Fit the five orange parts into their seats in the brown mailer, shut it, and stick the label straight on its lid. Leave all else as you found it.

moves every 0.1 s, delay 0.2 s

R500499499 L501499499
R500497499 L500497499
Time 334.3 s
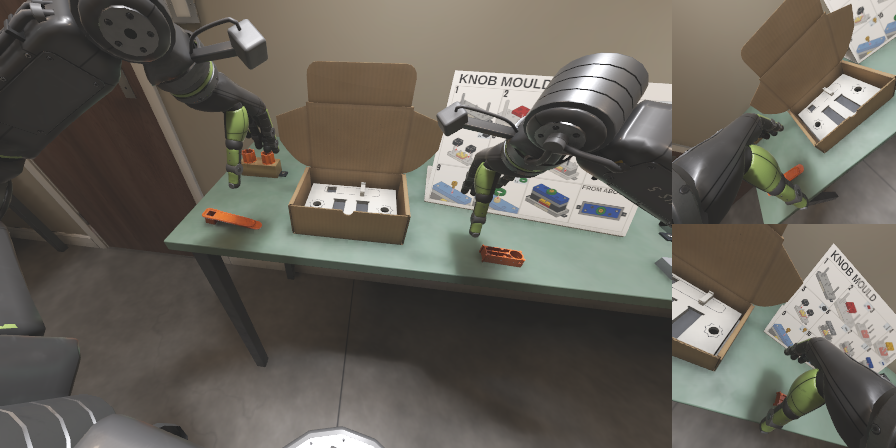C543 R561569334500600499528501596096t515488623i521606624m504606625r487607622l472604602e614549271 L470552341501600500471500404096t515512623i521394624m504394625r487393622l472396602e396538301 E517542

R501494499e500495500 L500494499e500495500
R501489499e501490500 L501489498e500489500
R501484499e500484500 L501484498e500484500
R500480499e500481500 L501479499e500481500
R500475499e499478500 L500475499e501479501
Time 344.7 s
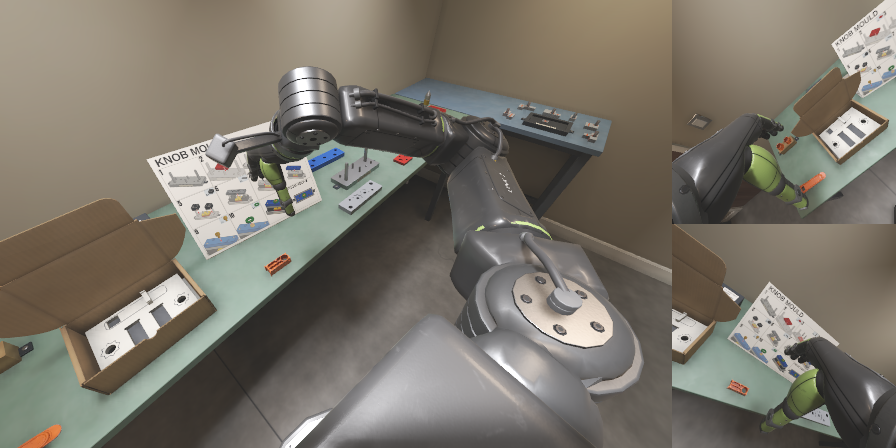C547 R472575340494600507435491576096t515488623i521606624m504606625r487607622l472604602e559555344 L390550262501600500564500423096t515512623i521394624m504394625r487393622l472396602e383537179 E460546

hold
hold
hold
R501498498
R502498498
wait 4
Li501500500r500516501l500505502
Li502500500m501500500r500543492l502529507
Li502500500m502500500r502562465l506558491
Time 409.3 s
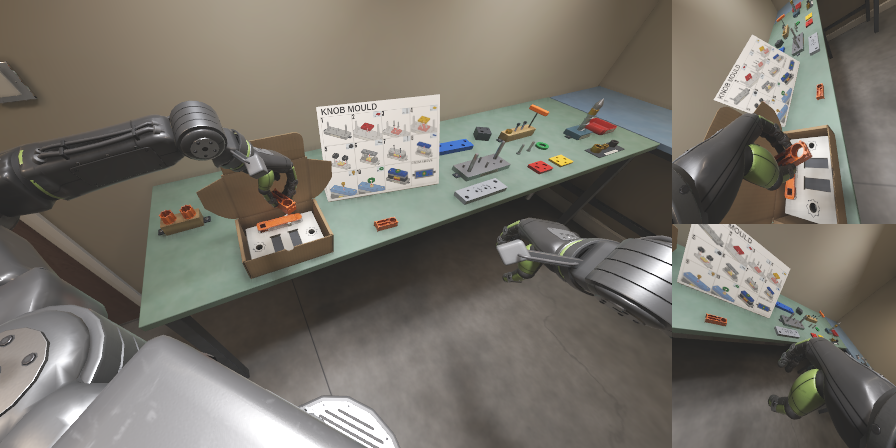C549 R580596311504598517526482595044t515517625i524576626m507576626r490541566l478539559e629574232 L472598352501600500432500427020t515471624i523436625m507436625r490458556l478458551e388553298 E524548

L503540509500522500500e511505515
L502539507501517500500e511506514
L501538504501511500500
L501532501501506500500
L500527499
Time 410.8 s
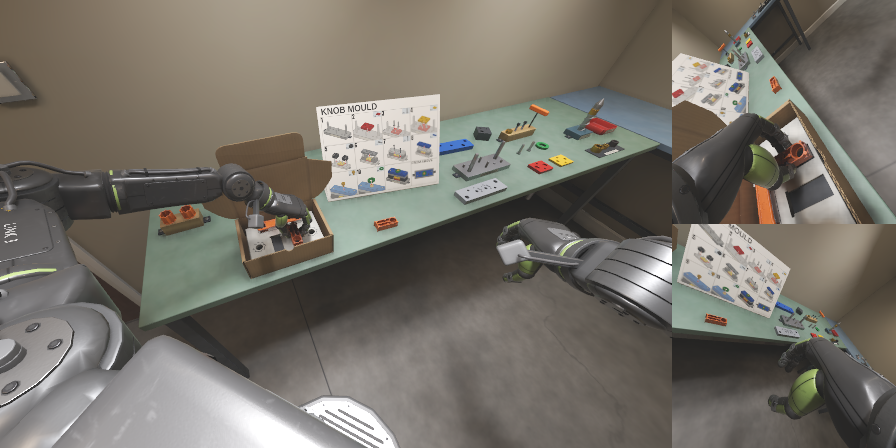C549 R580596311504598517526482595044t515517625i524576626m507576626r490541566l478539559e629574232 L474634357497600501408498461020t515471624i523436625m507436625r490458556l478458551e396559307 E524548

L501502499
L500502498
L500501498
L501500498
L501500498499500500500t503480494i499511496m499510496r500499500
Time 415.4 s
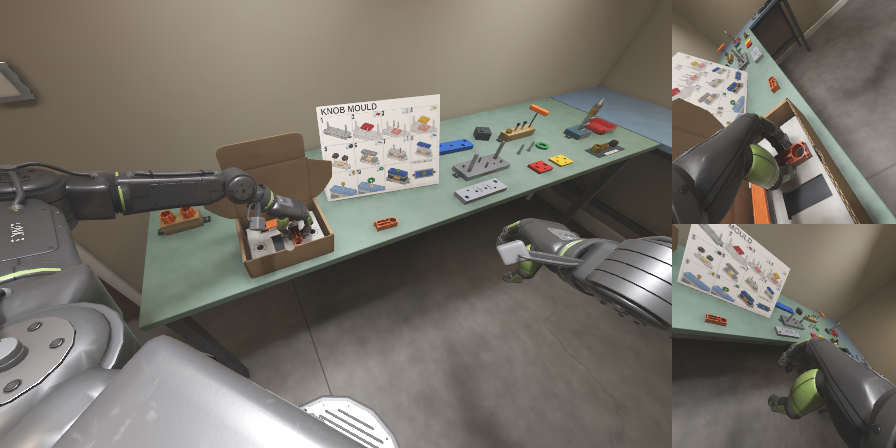C549 R580596311504598517526482595044t515517625i524576626m507576626r490541566l478539559e629574232 L475636358501600501408501462020t514471624i524437625m506436625r490457556l478458551e396560307 E524548

L500500499500499500500
Lt503479494m499510496
hold
hold
L500499499
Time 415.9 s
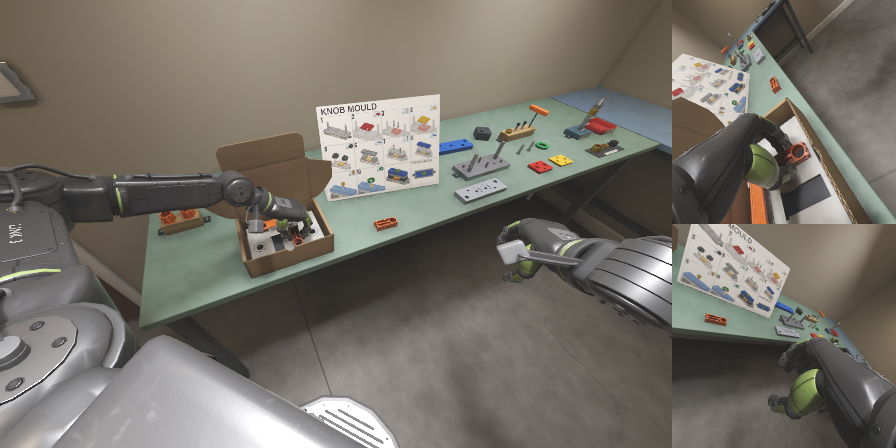C549 R580596311504598517526482595044t515517625i524576626m507576626r490541566l478539559e629574232 L475637358502600501408502461019t514471624i524437625m506436625r490457556l478458551e396560307 E524548

Lt502484495i499508497m500507497
Lt501495499i500503499m500502499
L500499499t500501500i500499500m500499500
Lt500503500i500497500m500497500
Lt500505500i500495500m500495500
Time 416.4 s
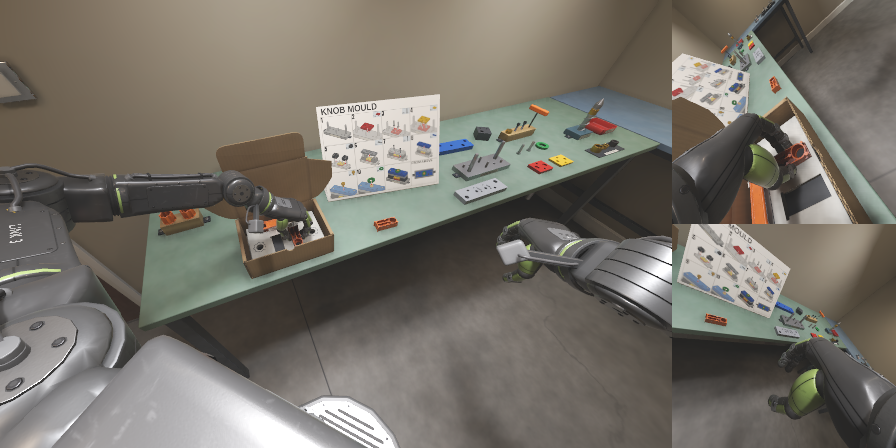C549 R580596311504598517526482595044t515517625i524576626m507576626r490541566l478539559e629574232 L475637358502600501408502461020t515472624i524436625m506436625r490457556l478458551e396560307 E524548

Lt500506500i500493500m500493500r500502504l500502503
Lt500503500i500496500m500495500r500501503
Lm500498500r500502507l501502506
L500497499r500500504l501500504
L500488499r500500504l501500502
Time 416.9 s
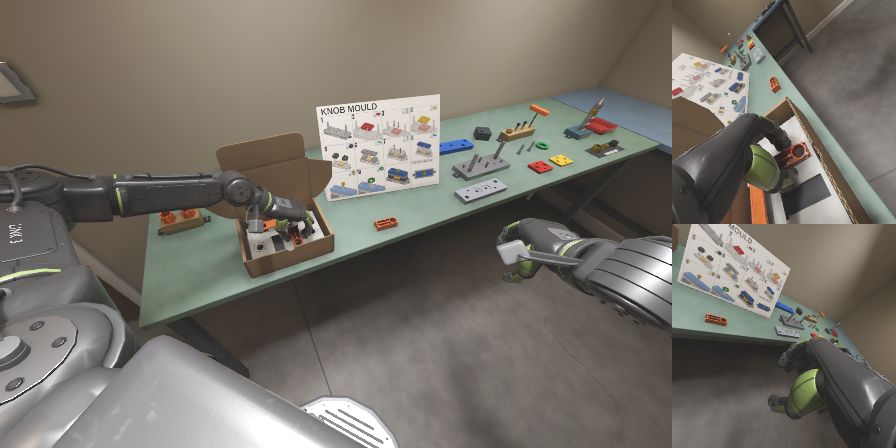C549 R580596311504598517526482595044t515517625i524576626m507576626r490541566l478539559e629574232 L474637358502600501408502461033t515478625i524430625m506429625r490458558l478459552e396560307 E524548

L501477499r500500502l500500502
L503467499500499500500r500500502
L507462501500495500500t500505500i500495500m500495500l500500502
L519472505500487500500r500501501
L532486509500479501500r500501501
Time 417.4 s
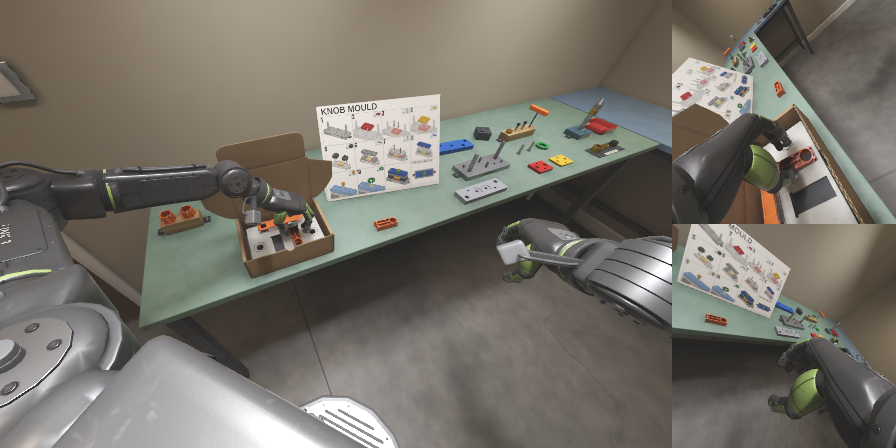C549 R580596311504598517526482595044t515517625i524576626m507576626r490541566l478539559e629574232 L475628358502600501408502461034t515478624i524429625m506429625r490459564l478460558e394558305 E524548

L541494512500474501500r500501501l501501501
L546496513500472500500
L548496513500470499500e543513531
L547496513501469499500e549512530
L547497513501469499500
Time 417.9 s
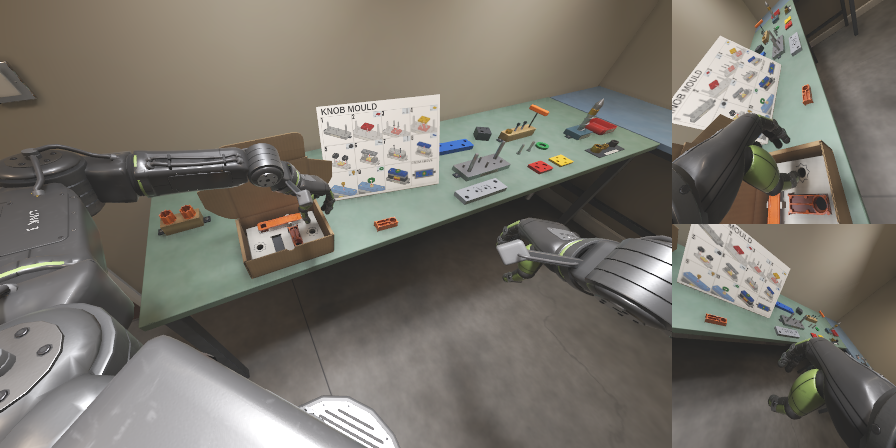C549 R580596311504598517526482595044t515517625i524576626m507576626r490541566l478539559e629574232 L492621363500600501429501430044t514483624i524424625m506424625r490460566l479461560e406558316 E524548

L548498513500470500500
L548501513499470500500
L548505513500470500500
L546509512500470500500
L543513510500471500500
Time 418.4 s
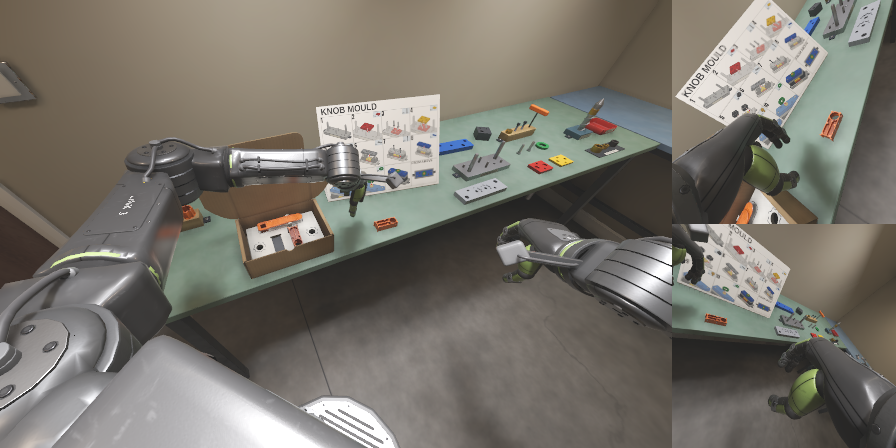C549 R580596311504598517526482595044t515517625i524576626m507576626r490541566l478539559e628574232 L518620371500600500478500402044t514483624i524424625m506424625r490460566l479461560e437563331 E524548

L536518508500475500500e569509492
L527522507500480500500
L515524504500487500500
L506525501500494500500
L500518500
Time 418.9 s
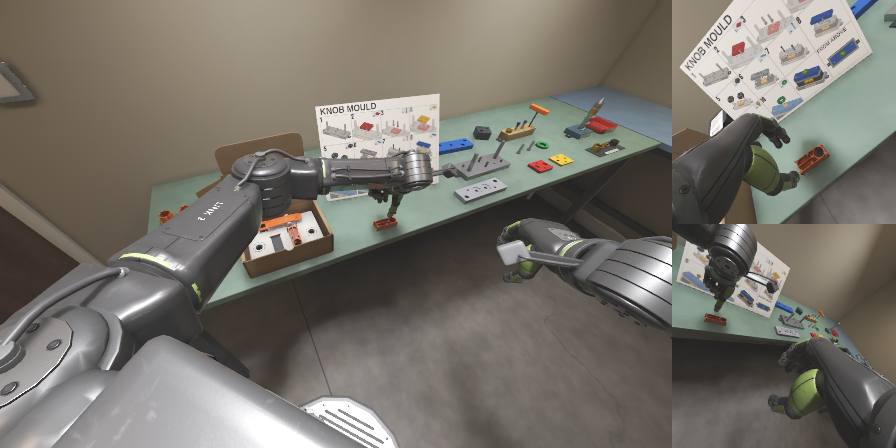C549 R579596311504598517526482595044t515517625i524576626m507576626r490541566l478539559e628573232 L538627377500600499524499403044t514483624i524424625m506424625r490460566l479461560e473569329 E524548

L499507500
L499501500
R499499499 L499500499
hold
hold
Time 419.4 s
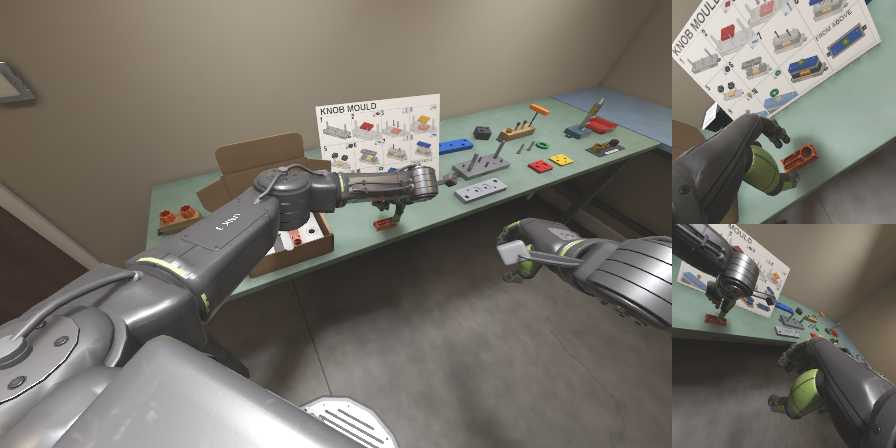C549 R579596311504598517526482595044t515517625i524576626m507576626r490541566l478539559e628573232 L542637378500600499532499405044t514483624i524424625m506424625r490460566l479461560e479573326 E524548

hold
hold
hold
L497499500
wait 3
L497506502501500500500
L496513505
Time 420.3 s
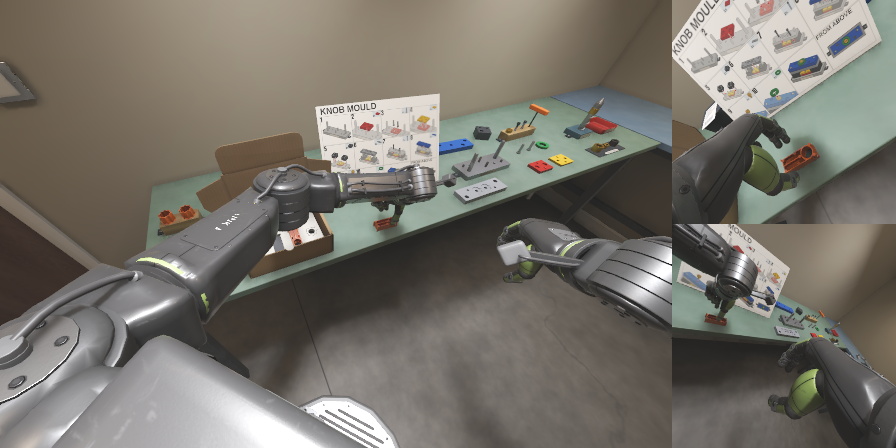C549 R579596311504598517526482595044t515517625i524576626m507576626r490541566l478539559e628573232 L541637378500600499532499405044t514483624i524424625m506424625r490460566l479461560e479573326 E524548

L497515504
L498513501
L499512499
L499511499
L499506499
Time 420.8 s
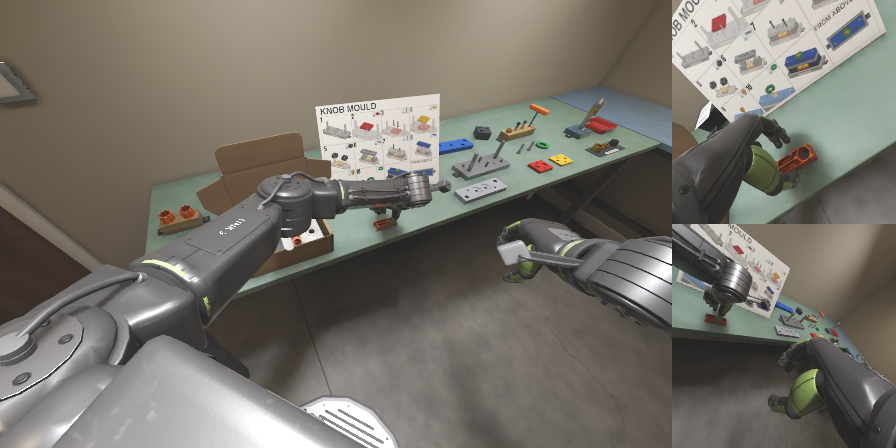C549 R579596311504598517526482595044t515517625i524576626m507576626r490541566l478539559e628573232 L540643380500600500532500405044t514483624i524424625m506424625r490460566l479461560e480576325 E524548

hold
hold
Lt501494500i500504500m500504500
hold
Li500504500m500504500
Lt500495500i500504500m500504500
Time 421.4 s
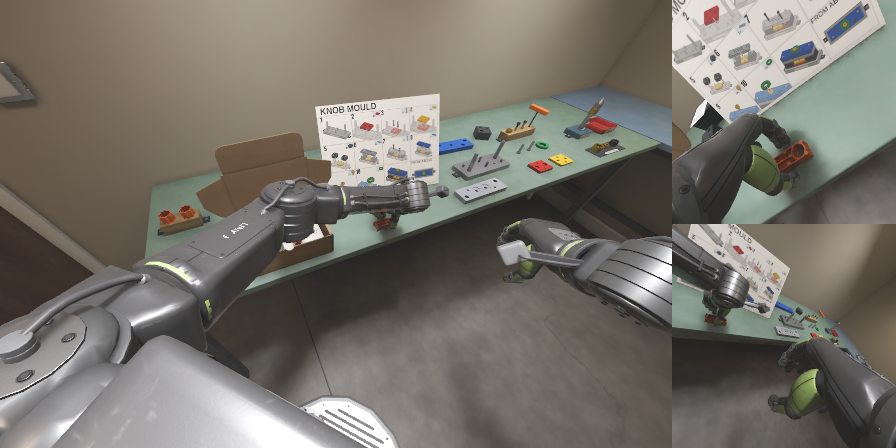C549 R579596311504598517526482595044t515517625i524576626m507576626r490541566l478539559e628573232 L541646380500600500532500405042t515482624i524425625m506424625r490460566l479461560e481578324 E524548

Lt500496500i500504500m500504500
Lt500496500i500504500m500504500
Lt500496500i500504500m500504500
Lt500495500i500504500m500504500
Lt500495500i500504500m500504500
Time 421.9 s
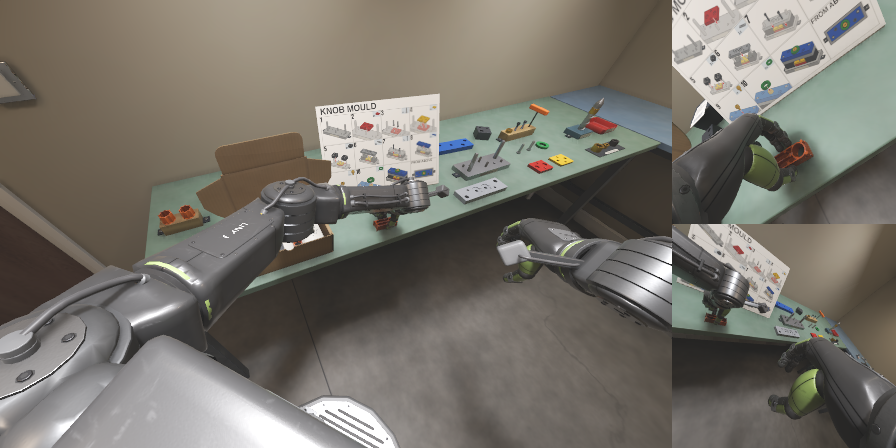C549 R579596311504598517526482595044t515517625i524576626m507576626r490541566l478539559e628573232 L541646380500600500532500405027t515474625i524432625m506431625r490460566l479461560e481578324 E524548

Lt500499499i500499500m501500500
Lt500491497i499503499m500503498r500500499l500500499
Lt501483495i499507498m500507497r500500497l500500497
Lt502479493i499510497m499510496
Li499510497r500500497l501500497
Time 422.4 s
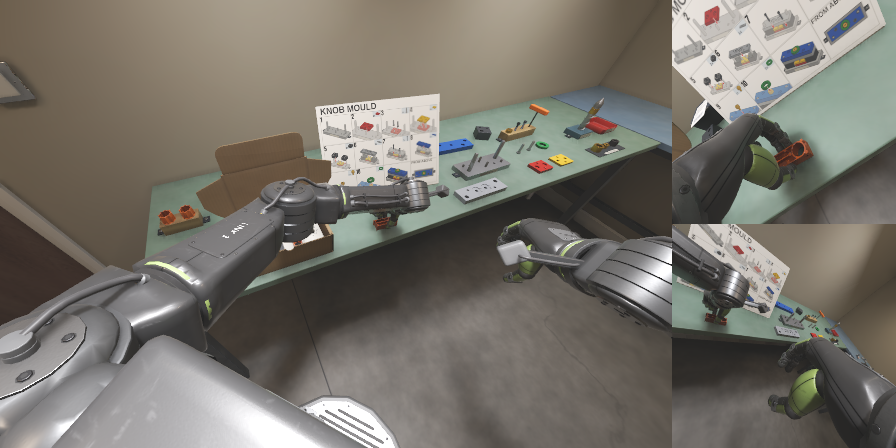C549 R579596311504598517526482595044t515517625i524576626m507576626r490541566l478539559e628573232 L541646380500600500532500405023t515472625i524434625m507434625r490460566l479461560e481578324 E524548

Li498511497r500500497l501499497
Lm500510497r500500497
Lr500500497l500500498
Lr500500497l500500498
hold
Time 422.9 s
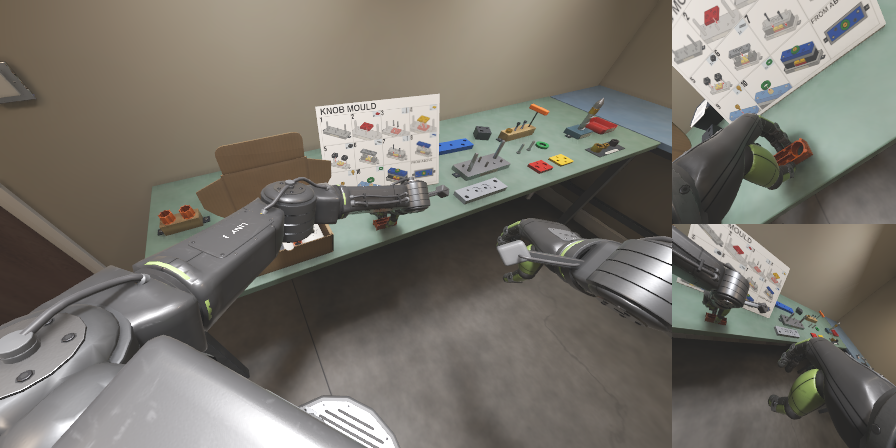C549 R579596311504598517526482595044t515517625i524576626m507576626r490541566l478539559e628573232 L541646380500600500532500405020t515469624i523435625m506434625r490460560l479460554e481578324 E524548

L498491499
L498477499m499510496r499499499l500499499
L495465498501502499500e486481511
L488460495500506499500
L478463493500511500500r500499499l500499499
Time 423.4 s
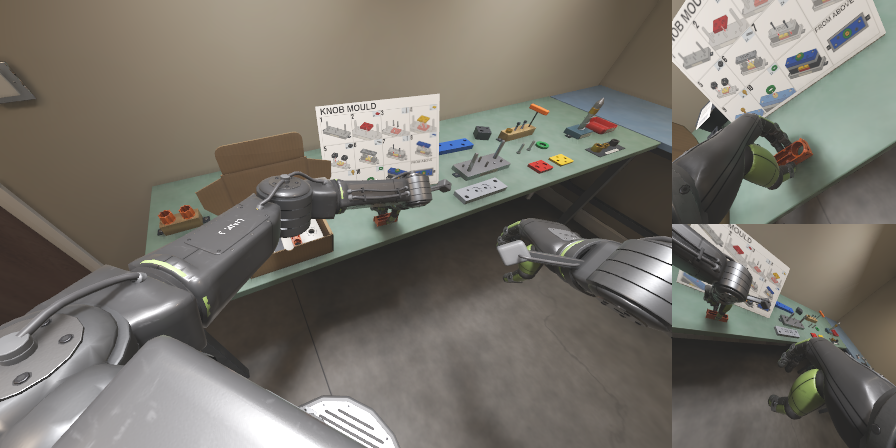C549 R579596311504598517526482595044t515517625i524576626m507576626r490541566l478539559e628573232 L540640380500600500532500405020t515469624i523435625m506434625r490460558l479460552e479576325 E524548

L470472491500516500500
L465479489500519500500
L464483488499519500500r500498499
L465484488499519500500
L465486488500519501500e449489495
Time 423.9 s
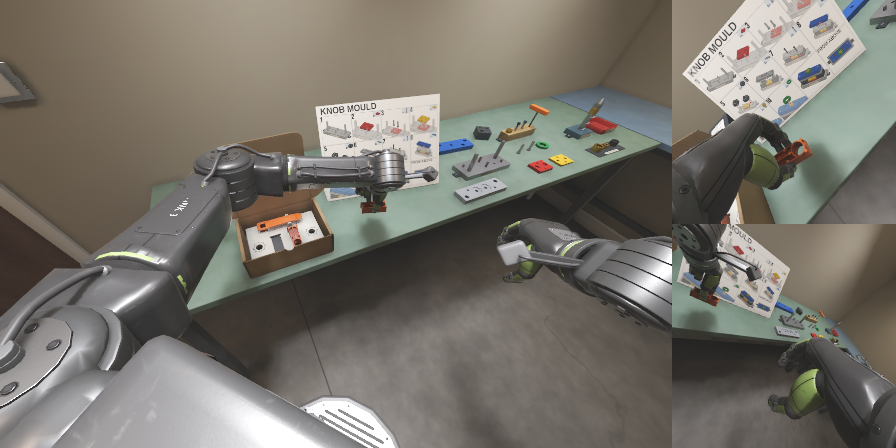C549 R579596311504598517526482595044t515517625i524576626m507576626r490541566l478539559e628573232 L527624375500600501506501400020t515469624i523435625m506435625r490459557l478459551e456567332 E524548

L465488488500519501500e452488492
L465490488499519500500e452490488
L465491488499519500500e452492484
L464492488500519500500e455492481
L463494487500519500500
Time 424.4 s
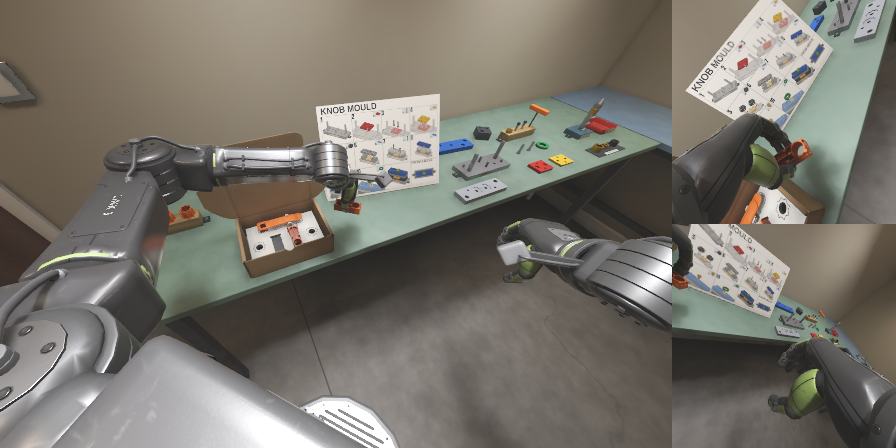C549 R580596311504598517526482595044t515517625i524576626m507576626r490541566l478539559e628573232 L508618369500600501470501405020t515469624i523435625m506435625r490457556l478459551e428561328 E524548

L461496486500519500500
L461497486500520500500
L460500486499520501500t501481494
L460502486499519501500
L461504486499519501500
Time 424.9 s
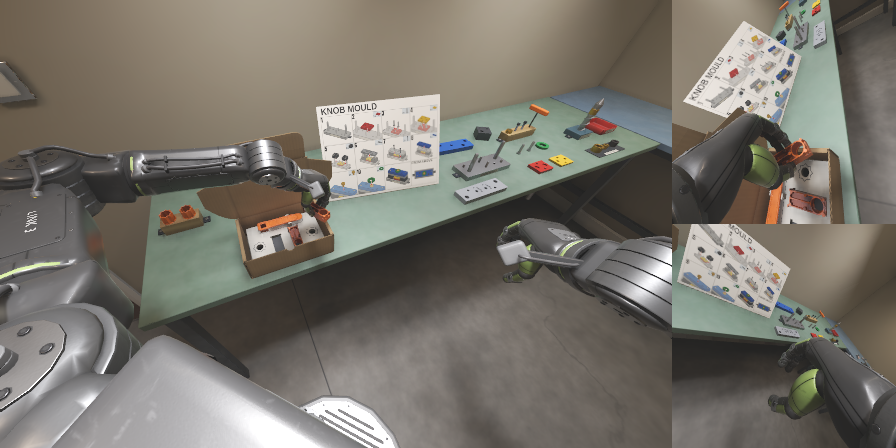C549 R580596311504598517526482595044t515517625i524576626m507576626r490541566l478539559e629574232 L487616362501600501437502422020t515469624i523435625m506435625r490457556l478459551e403558314 E524548

L463505486500520500500
L464507486500520500500
L469512488500518500500
L476521490500515500500
L485528493500510501500
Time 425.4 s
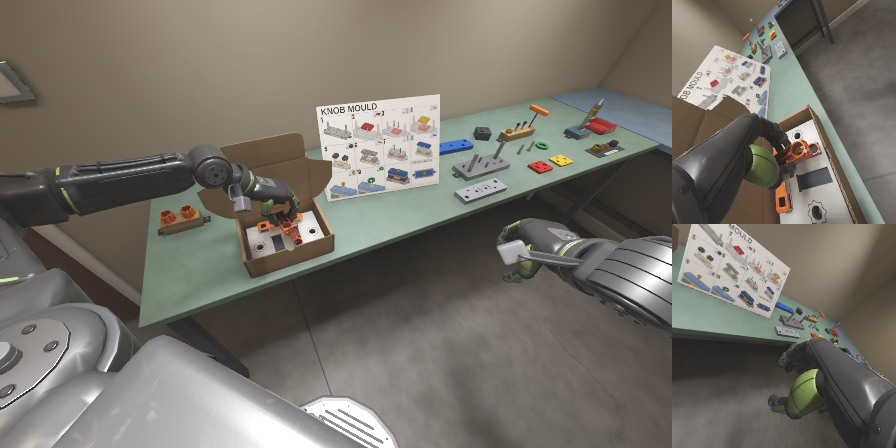C549 R580596311504598517526482595044t515517625i524576626m507576626r490541566l478539559e629574232 L468618355501600501416501446020t515470624i523435625m506435625r490457556l478459551e388555298 E524548

L493529497
L499522499
L501511499500501500500
L501503498
L501500498500500500500
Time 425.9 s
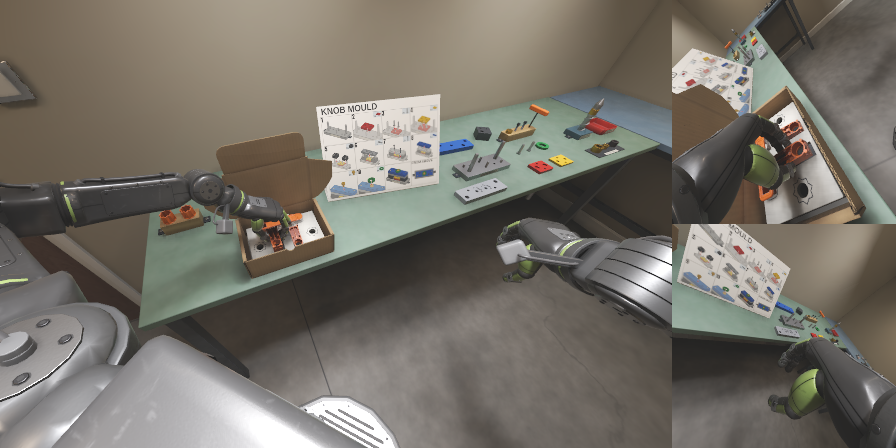C549 R580596311504598517526482595044t515517625i524576626m507576626r490541566l478539559e629574232 L461632353501600501409501459020t515470624i523435625m506435625r490457556l478459551e387557296 E524548

hold
hold
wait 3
L502498498
hold
hold
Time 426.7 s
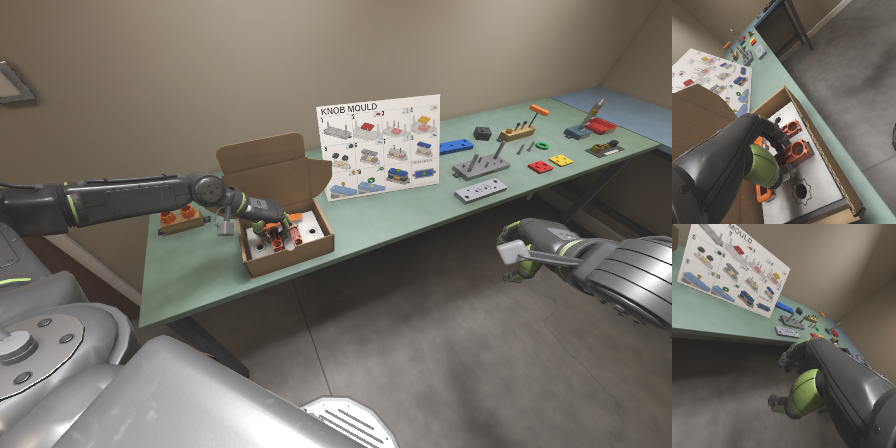C549 R580596311504598517526482595044t515517625i524576626m507576626r490541566l478539559e629574232 L461633353501600501409501459020t515470624i523435625m506435625r490457556l478459551e388557296 E524548

hold
L502499499502500502500
L504499499504500505500
L505499499503500507500
L504500499502500509500
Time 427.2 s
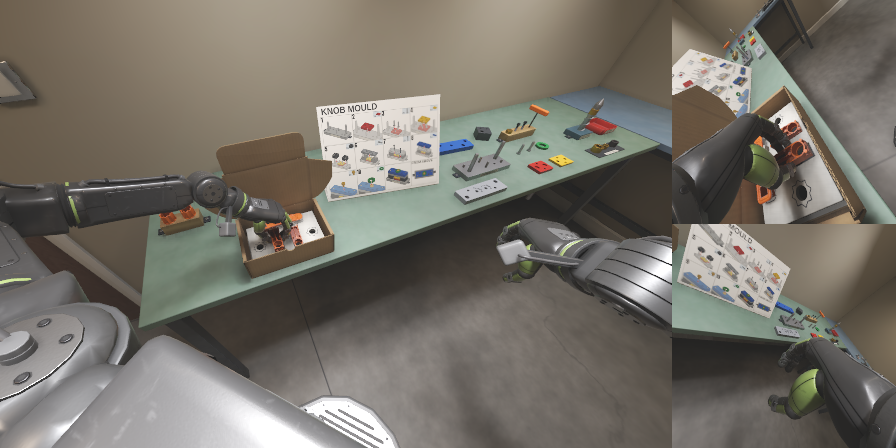C549 R580596311504598517526482595044t515517625i524576626m507576626r490541566l478539559e629574232 L462633353500600502409500459020t515470624i523435625m506435625r490457556l478459551e388557297 E524548

L502501500
L501502499
L500502498
L500501498
L500500498
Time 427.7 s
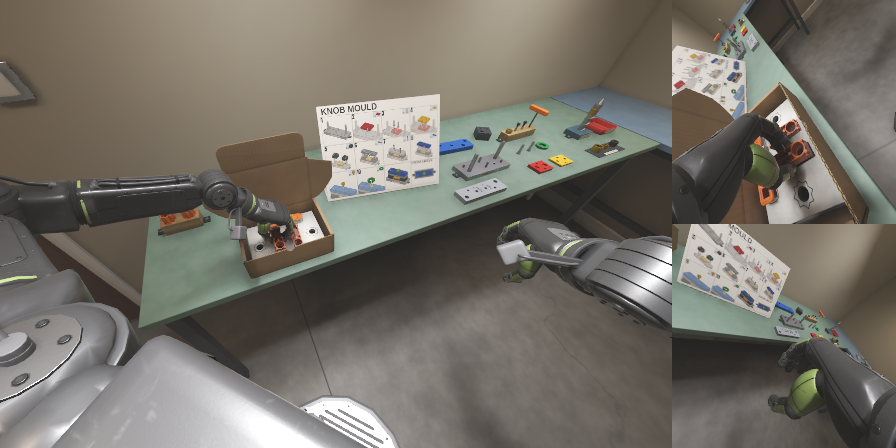C549 R580596311504598517526482595044t515517625i524576626m507576626r490541566l478539559e629574232 L463634353490599505409493459020t515470624i523435625m506435625r490457556l478459551e389558299 E524548

L501500498499500500500
L501500499497500499500
L501500500495500498500
L501500500496500498500
L501500500499500498500
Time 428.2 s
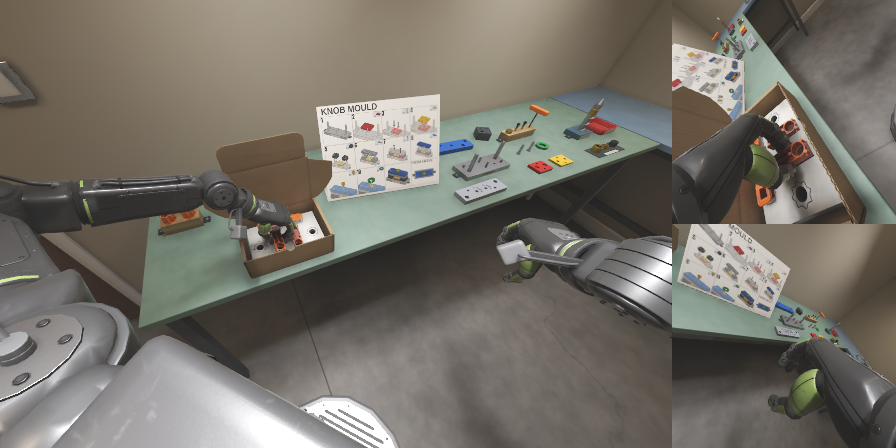C549 R580596311504598517526482595044t515517625i524576626m507576626r490541566l478539559e629574232 L463635353491600502409492460020t515470624i523435625m506435625r490457556l478459551e390558300 E524548

L500500499502500494500
L498501497504500490500
L497503497504500492500
L497503499502500496500
L499502500
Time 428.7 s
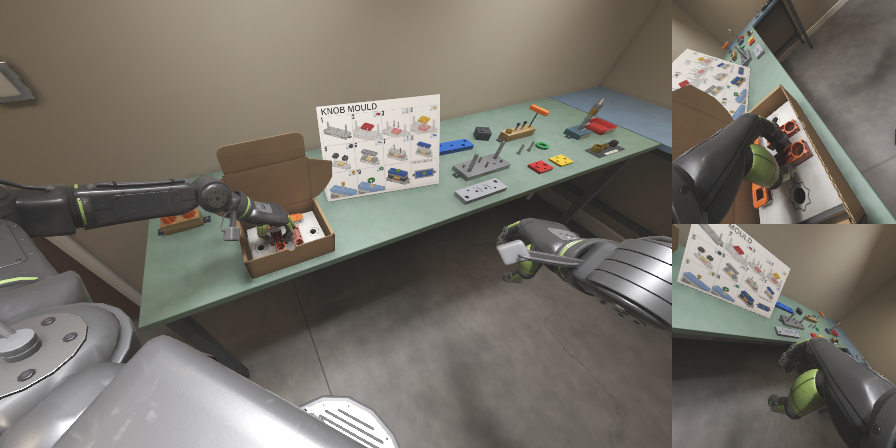C549 R580596311504598517526482595044t515517625i524576626m507576626r490541566l478539559e629574232 L463636353502600503409503459020t515470624i523435625m506435625r490457556l478459551e389558298 E524548

hold
hold
hold
Lt501486496i500508498m500508497
Lt500495499i500503499m500503499
Lt500501500i500499500m500499500
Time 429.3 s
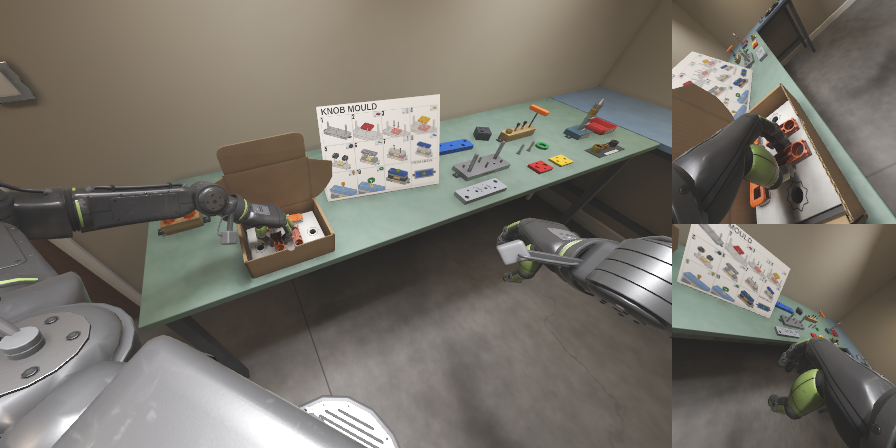C549 R580596311504598517526482595044t515517625i524576626m507576626r490541566l478539559e629574232 L462637353503600504409505460020t515470624i523435625m506435625r490457556l478459551e388558297 E524548

Lt500503500i499496500m500497500
Lt500504500i499495500m500495500
Lt500506500i500495500m500494500r500500503l500501501
Li501497500m500494500r500501504l501502505
Lt500503500m500499500r500502507l500501504
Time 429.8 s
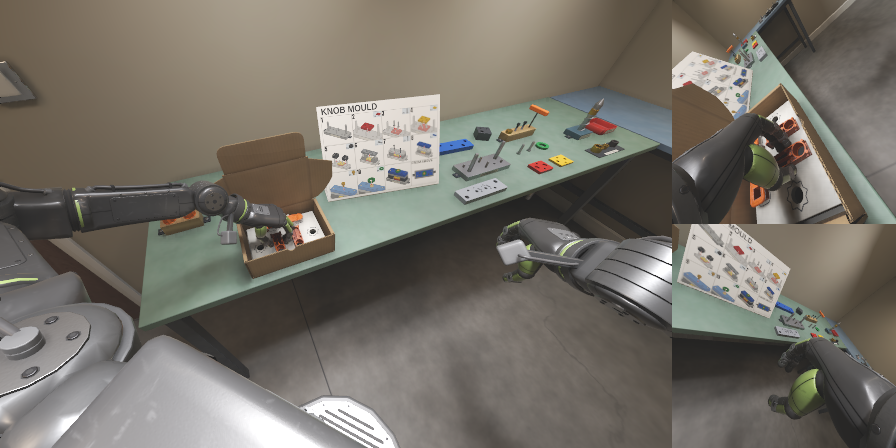C549 R580596311504598517526482595044t515517625i524576626m507576626r490541566l478539559e629574232 L462637353503600504409505460026t515473624i523431625m506432625r490457556l478459551e388558297 E524548

L500497498l500501503
L500488498r500500503l500500502
L501477499r500500502
L500465499r500500502l501500502
L500458498
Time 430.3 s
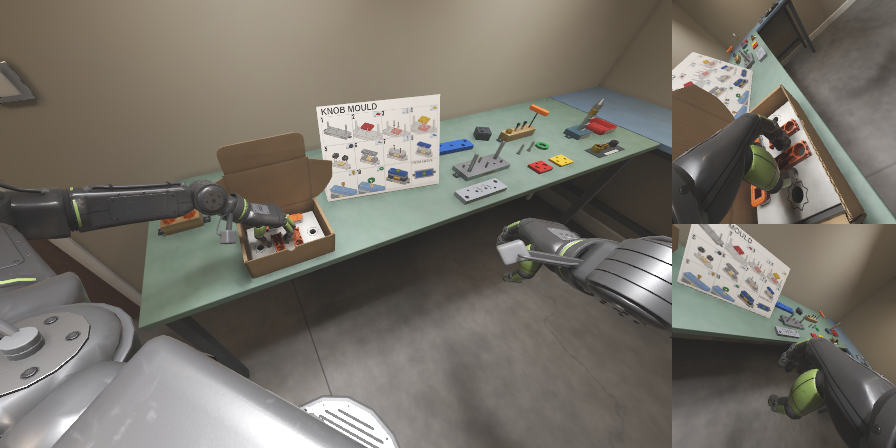C549 R580596311504598517526482595044t515517625i524576626m507576626r490541566l478539559e629574232 L462636353503600504409505460034t515478624i524429625m506428625r490459563l478460556e388558296 E524548

L500457499l500500502
L501462498r500501501
L501477498
L500492499
L500498500
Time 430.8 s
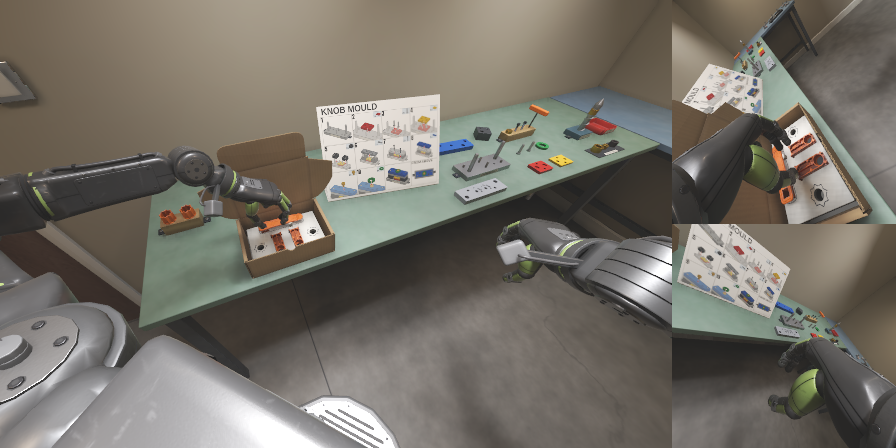C549 R580596311504598517526482595044t515517625i524576626m507576626r490541566l478539559e629574232 L462615353504600504409505460034t515478624i524429625m506428625r490459566l478461559e385554292 E524548

hold
hold
B500500507
B501499518
B503498531
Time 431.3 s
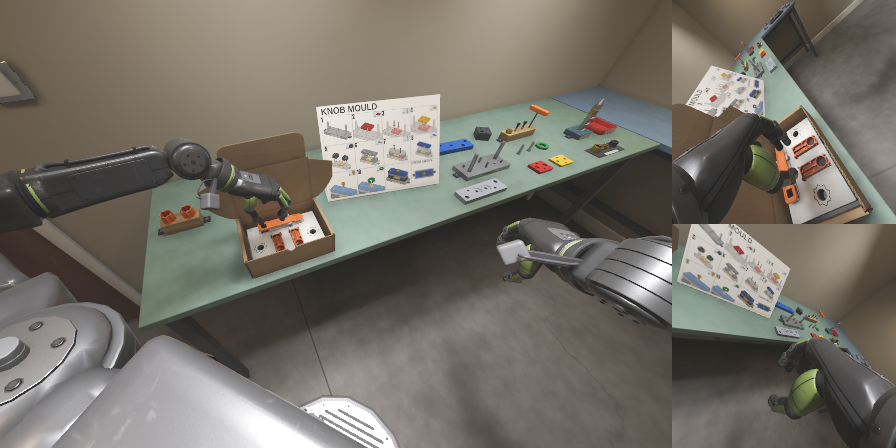C549 R580596311504598517526482595044t515517625i524576626m507576626r490541566l478539559e629574232 L462613353503600504409505460034t515478624i524429625m506428625r490460566l478460559e385554292 E524548

B504498543
B504498554
B504497562
B505497568
B506497573
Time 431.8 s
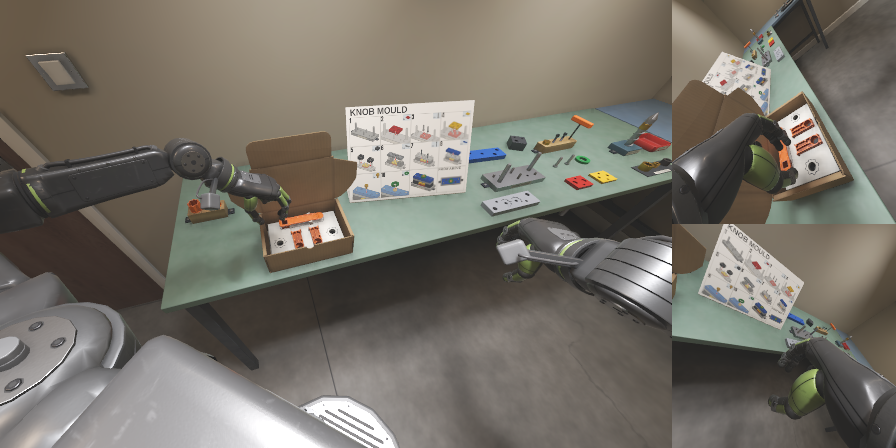C549 R580596311504598517526482595044t515517625i524576626m507576626r490541566l478539559e628574232 L462613353503600504409505460034t515478624i524429625m506428625r490460566l478460559e385554292 E524548

B506497575
B505497575
B505497572
B505497567
B505497561
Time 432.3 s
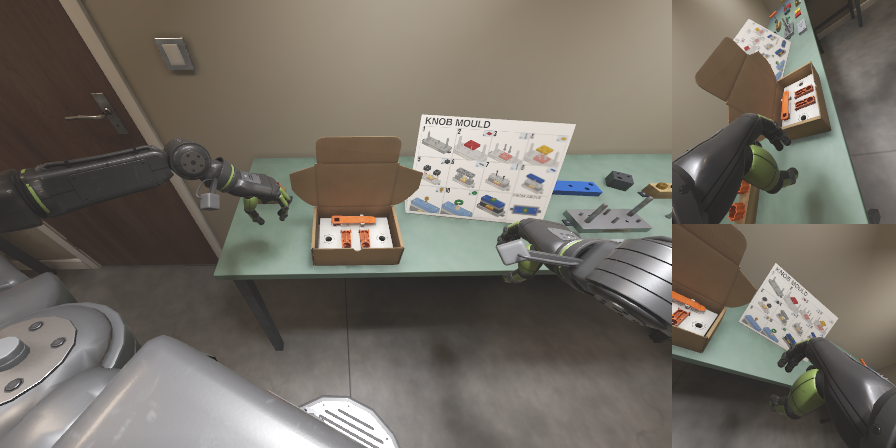C549 R580596311504598517526482595044t515517625i524576626m507576626r490541566l478539559e629574232 L462613353503600504409505460034t515478624i524429625m506428625r490460566l478460559e385554292 E524548

B504498552
B503498541
B502499530
B501499518
hold
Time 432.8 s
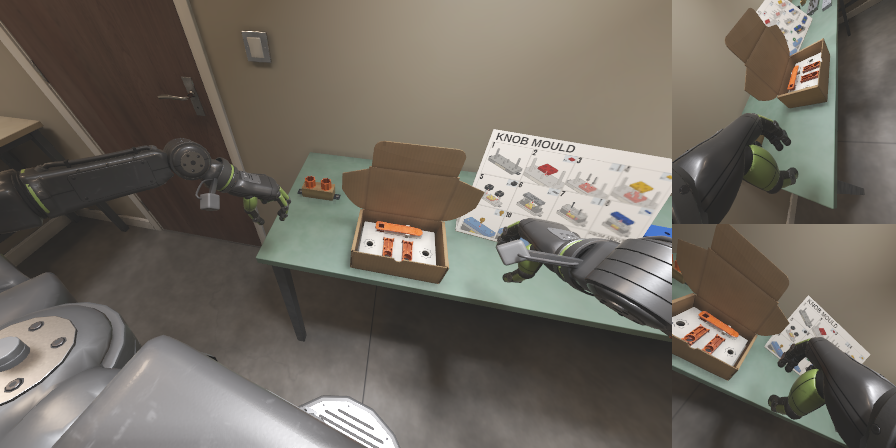C549 R580596311504598517526482595044t515517625i524576626m507576626r490541566l478539559e629574232 L462613353504600504409505460034t515478624i524429625m506428625r490460566l478460559e385554291 E524548

hold
hold
hold
hold
L505500511500495500500t500507500i500493500m500493500
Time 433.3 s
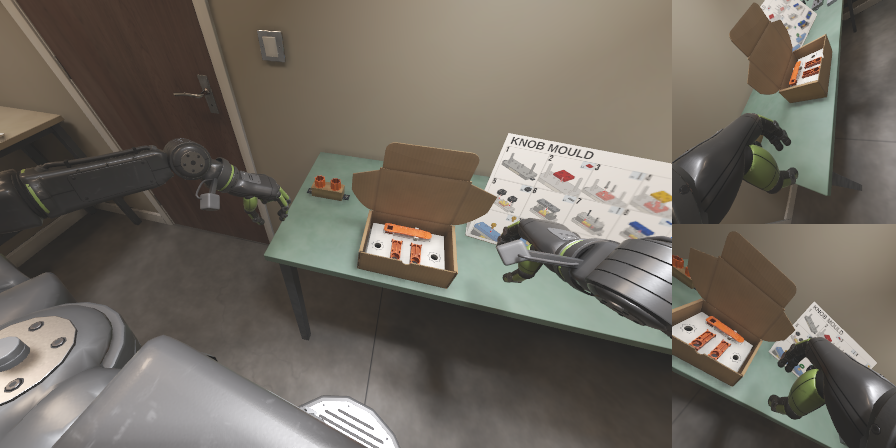C549 R580596311504598517526482595044t515517625i524576626m507576626r490541566l478539559e629574232 L462613353503600504409505460034t515478624i524429625m506428625r490460566l478460559e385554292 E524548

L511501524500489500500
L516502535499486500500
L518502541499484501500
L518502543500483501500
L518502543500482500500
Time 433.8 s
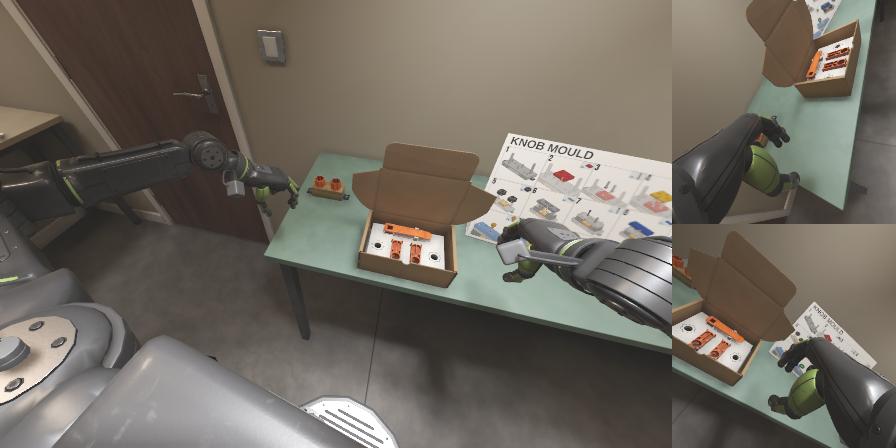C549 R580596311504598517526482595044t515517625i524576626m507576626r490541566l478539559e629574232 L467615365503600503416504445047t514484624i524422625m506422625r490460566l478460559e389556299 E524548

L518502542500482500500
L517501541500482500500e532503528
L517501541500482501500e535501527
L518502542500482501500e539504526
L519503543500482500500e543504525
